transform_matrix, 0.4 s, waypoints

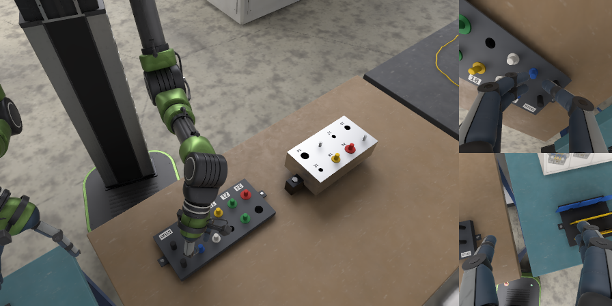R 645 -137 204, 53 2 -85, 14 -99 6, 126, tips 0 -75 146, 12 74 147, -12 74 147. L 650 197 75, 0 0 -100, 74 -67 0, 20, tips 0 19 145, 12 -18 146, -12 -18 146. Base. Camera 1017 153 896, -58 20 -79, 33 94 0
right matrix: 0.836 0.136 0.532 0.645 0.149 -0.989 0.019 -0.137 0.528 0.064 -0.847 0.204; gripper: 0.126; thumb: 0.000 -0.075 0.146; index: 0.012 0.074 0.147; middle: -0.012 0.074 0.147
left matrix: 0.672 0.741 -0.002 0.650 0.741 -0.672 0.002 0.197 0.000 -0.003 -1.000 0.075; gripper: 0.020; thumb: 0.000 0.019 0.145; index: 0.012 -0.018 0.146; middle: -0.012 -0.018 0.146
base: 0.000 0.000 0.000

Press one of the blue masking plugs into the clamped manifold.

right matrix: 0.836 0.136 0.531 0.645 0.149 -0.989 0.019 -0.137 0.528 0.064 -0.847 0.204
left matrix: 0.672 0.740 0.000 0.650 0.740 -0.672 0.001 0.197 0.000 -0.001 -1.000 0.057; gripper: 0.019; thumb: 0.000 0.018 0.145; index: 0.012 -0.016 0.146; middle: -0.012 -0.017 0.146
